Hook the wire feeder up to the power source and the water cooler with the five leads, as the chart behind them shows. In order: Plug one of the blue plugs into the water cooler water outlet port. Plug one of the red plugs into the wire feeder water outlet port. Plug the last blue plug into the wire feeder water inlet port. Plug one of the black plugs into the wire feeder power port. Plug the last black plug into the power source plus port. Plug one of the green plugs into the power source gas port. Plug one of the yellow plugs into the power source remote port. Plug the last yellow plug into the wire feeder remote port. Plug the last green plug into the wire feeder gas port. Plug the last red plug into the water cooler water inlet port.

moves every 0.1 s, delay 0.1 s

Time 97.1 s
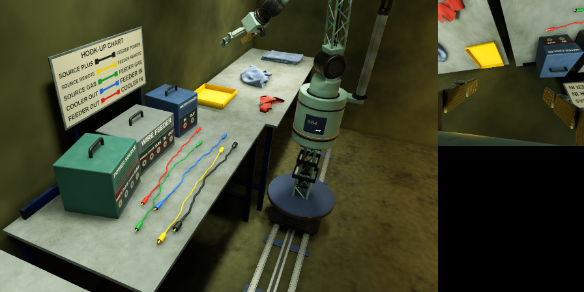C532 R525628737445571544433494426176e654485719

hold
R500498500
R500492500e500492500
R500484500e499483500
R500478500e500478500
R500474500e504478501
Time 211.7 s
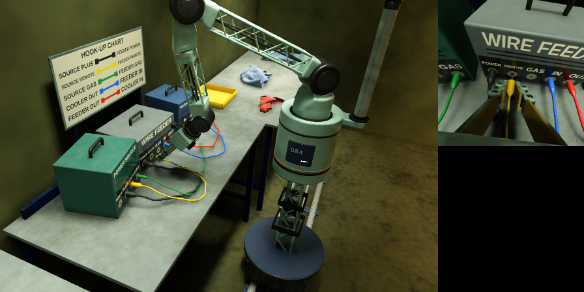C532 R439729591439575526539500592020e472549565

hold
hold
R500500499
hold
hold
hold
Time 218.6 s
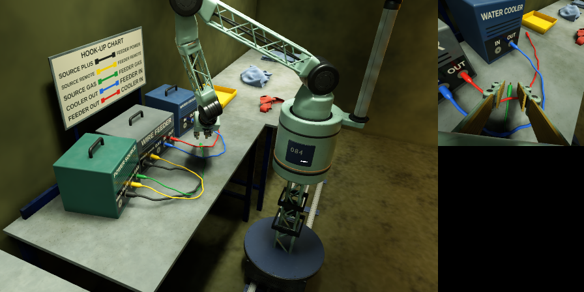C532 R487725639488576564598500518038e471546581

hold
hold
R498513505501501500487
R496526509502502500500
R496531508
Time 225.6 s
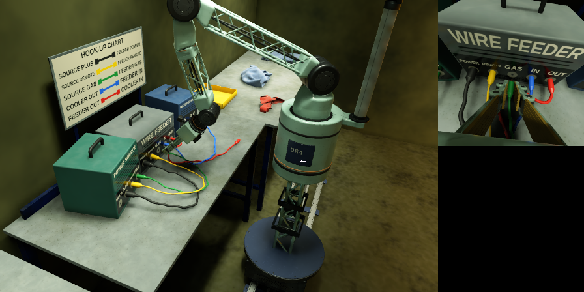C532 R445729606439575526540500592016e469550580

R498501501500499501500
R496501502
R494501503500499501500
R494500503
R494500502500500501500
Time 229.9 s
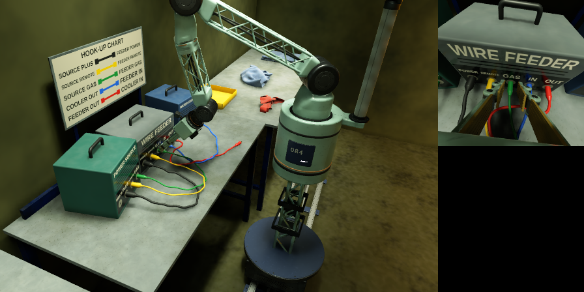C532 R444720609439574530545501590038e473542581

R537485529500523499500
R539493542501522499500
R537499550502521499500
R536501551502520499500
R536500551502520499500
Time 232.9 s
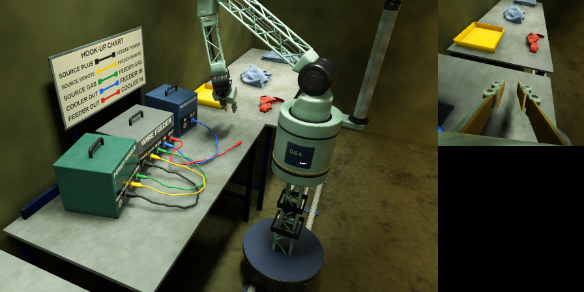C532 R525716704521575563595500469038e490537660

B549501499
B555501499
B560501499
B563501499
B564501500
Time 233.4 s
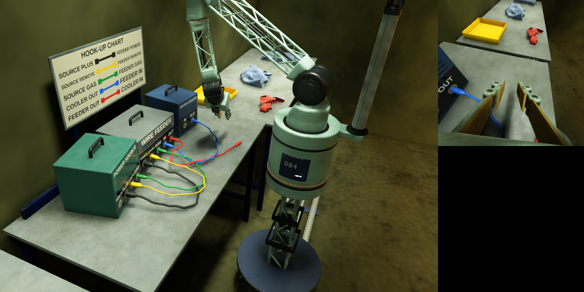C532 R513716676521574563595500469038e478537633

B564501500
B563502499
B560502499
B555501499
B549501500
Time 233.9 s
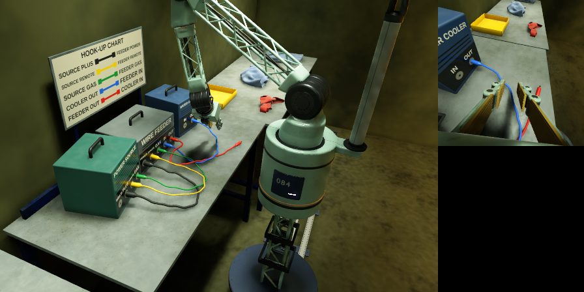C532 R501716646521574564595500468038e465537603

B542501500
B533500500
B523500499
B513501499
hold
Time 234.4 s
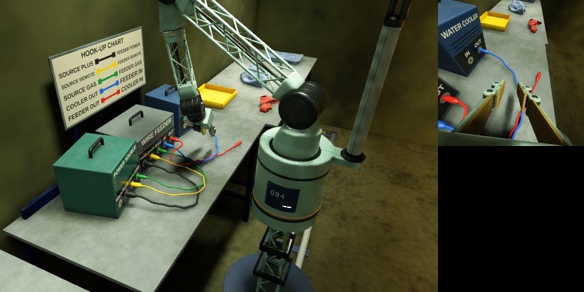C532 R495716632522574564595500468038e459537588

hold
R500501501
hold
hold
hold
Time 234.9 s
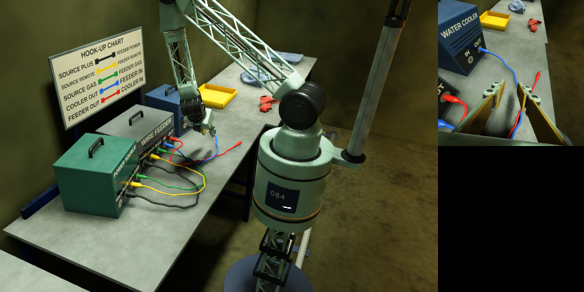C532 R495716632521574563595500468038e459537589

hold
R512501505500503500500
R525502511500507500500
R537502518500510500500
R543503520500511500500
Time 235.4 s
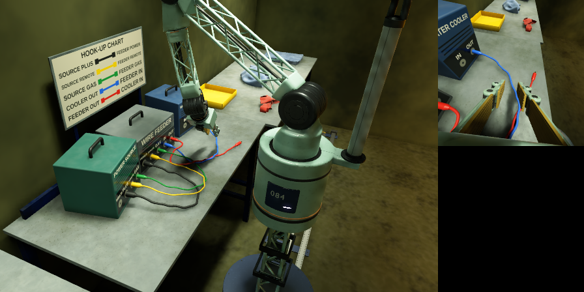C532 R504717636527574561592500460038e463538596

R547505522500512500500
R547508522501513500500
R545511520501513499500
R540513518501511499500
R531513514501509499500
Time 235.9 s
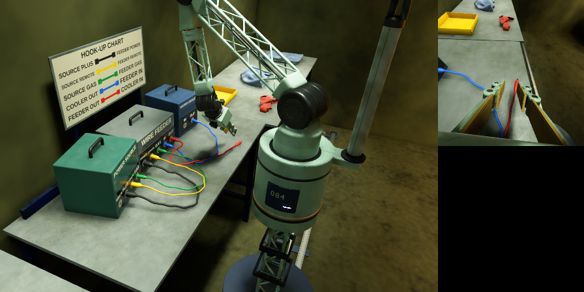C532 R528722646539574554581500441038e477543618

R521511510501506499500
R510506504
R503502501
hold
hold
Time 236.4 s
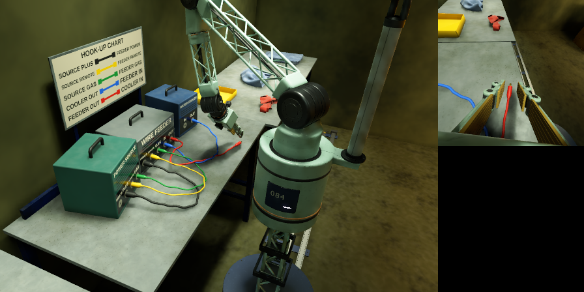C532 R534725649542574552578500437038e480547624

hold
hold
hold
R500499500
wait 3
R501512502500501500500
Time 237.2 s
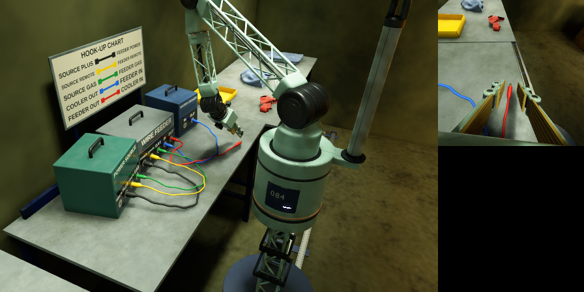C532 R534725649543574553578500437038e480547624

R502525504
R503533506499501500500
R504532505
R503526503
R501518502500500501500
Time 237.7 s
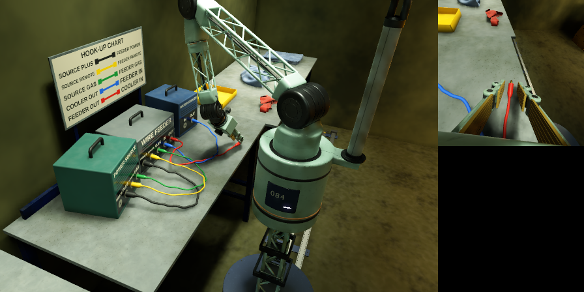C532 R536738651544574551576499435038e477563631

R501508501
hold
hold
hold
R500500500500500500462
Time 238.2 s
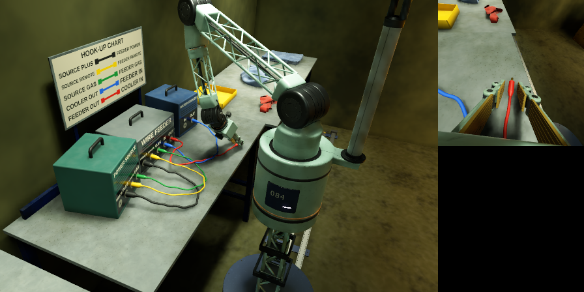C532 R536742651543574551576500435038e478565632

hold
hold
hold
hold
hold
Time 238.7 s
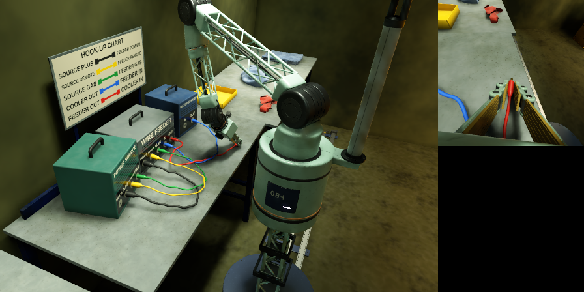C532 R536742651544574551576500435016e477565632

R498492500500498500500
R495478501500495500500
R489471503500489500500
R480474508500481500500
R473481510500475500500
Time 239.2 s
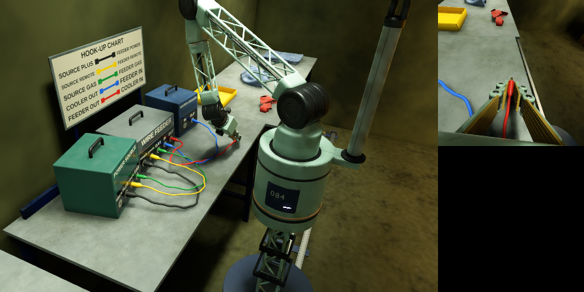C532 R532733652537574556584500445016e480555629

R470486510501473500500
R469489510501472501500
R468492511501471501500
R469494511500471502500
R468496512500471503500
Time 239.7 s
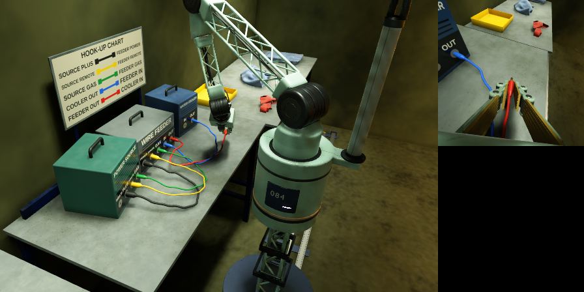C532 R517726658508574567600497491016e486552632

R469498511500470503500
R472500508499470502500
R474501506499470503500
R474501506499469503500
R474501506499469503500
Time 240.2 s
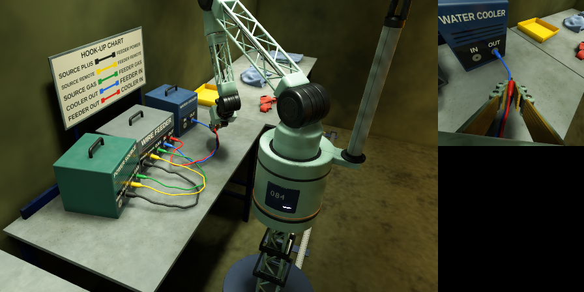C532 R501726663475574562592497540016e504551644

R474501506498469503500
R472501507498470503500
R471501508498471502500
R470502510498475502500
R470503513498481501500
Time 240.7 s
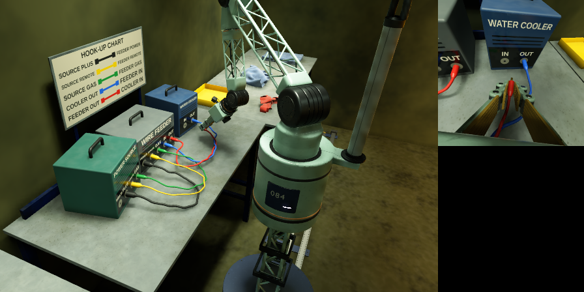C532 R486726666448574542561498579016e522547651

R471505515498488501500
R473506515
R481505511500498501500
R491502506
hold
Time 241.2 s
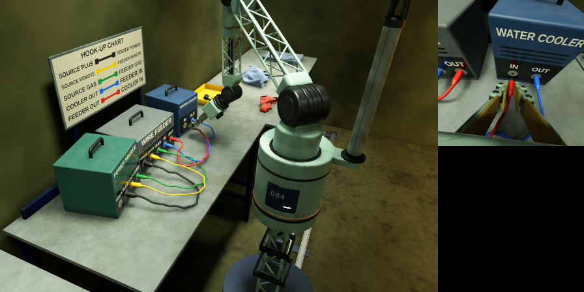C532 R473729673441575532548501588016e520548651

hold
hold
hold
hold
hold
R498500501
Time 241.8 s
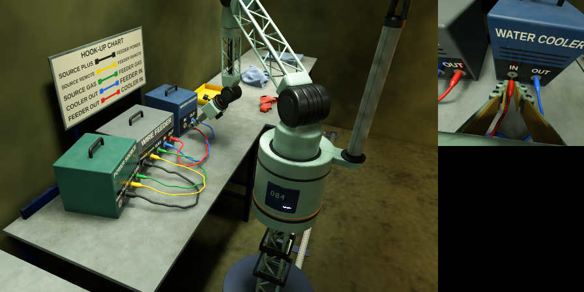C532 R473729673441574532548500588016e520548651

R496500502501500500500
R495500503
R495500503
R495500503
R495500503
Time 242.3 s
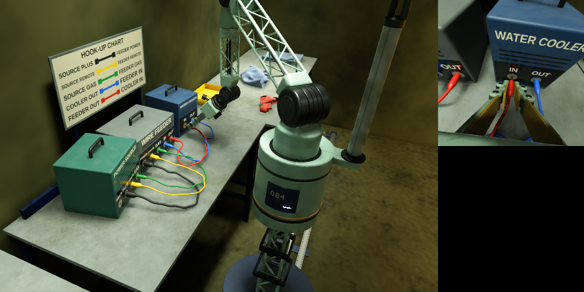C532 R471729674441574533548500587016e519548651

R495500503
R495500503
R494500503
R493500504
R492500504
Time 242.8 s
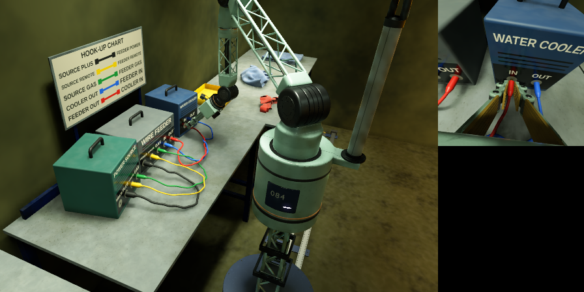C532 R469729676441574533549500587016e517548650

R493499504
R491499505
R490500506501500501500
R489500506
R490500506
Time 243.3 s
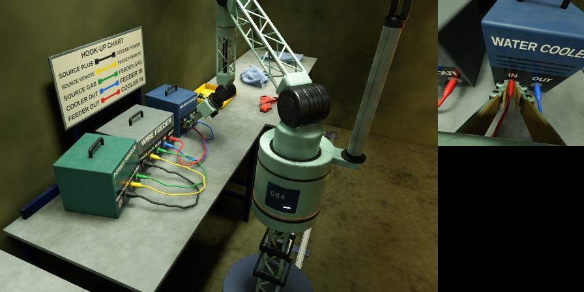C532 R467729676443575532549500587016e516547648

R488500507
R487500507
R500500500500500500500
R500500501501500501500
hold
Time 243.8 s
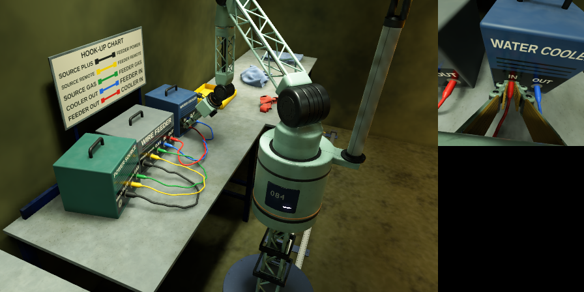C532 R466729677443575533549499587016e515547648

hold
hold
hold
R500500500501500502500
R501500500
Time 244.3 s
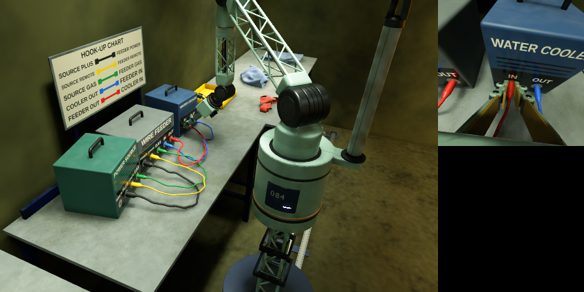C532 R466729677442574533549499587016e515548649

hold
hold
R501500500500500499531
hold
hold
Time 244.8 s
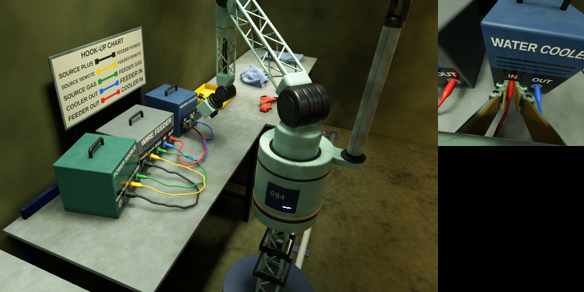C532 R466729677441574533549500587020e516548649

hold
hold
hold
R503493498
R509480495
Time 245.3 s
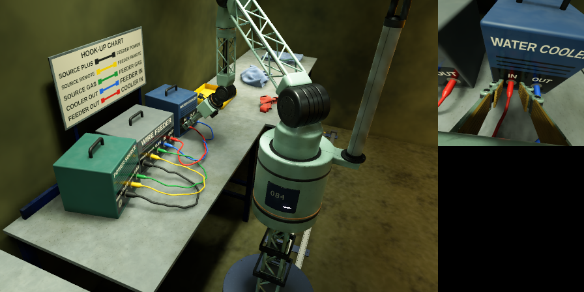C532 R467728677442574533549500587048e516547649

R516467491
R523459487500500501500
R525454487
R523452488500499501500
R518458490500499501500
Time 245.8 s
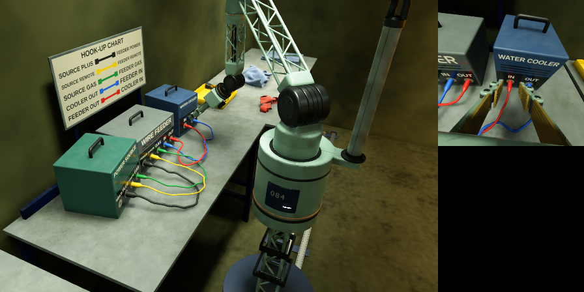C532 R478706670441573534549499587048e528526640

R513468493
R508480496
R503491499499499501500
R500499500
R500501501500500501500
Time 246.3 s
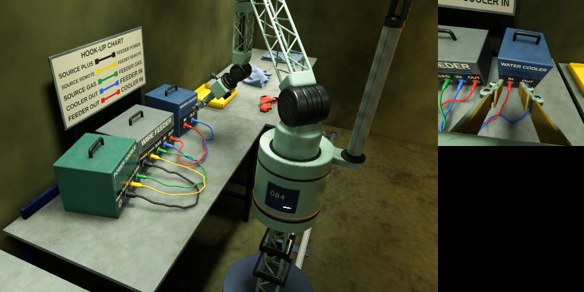C532 R482696668440573533548500587048e534517635

R500500500
hold
hold
hold
hold
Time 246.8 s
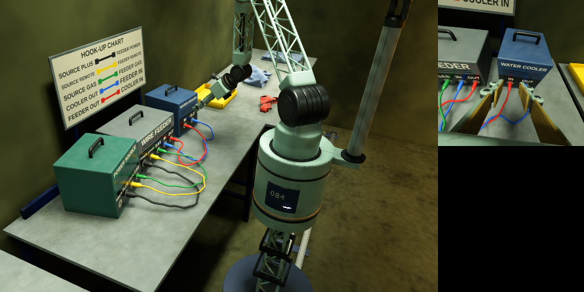C532 R482696668440572534549500587048e535517635

hold
hold
hold
hold
hold
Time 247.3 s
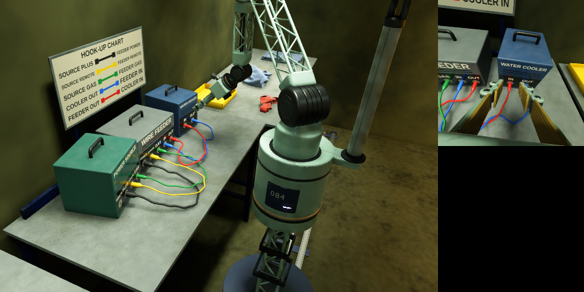C532 R482696668440572534549500587048e535517635

done
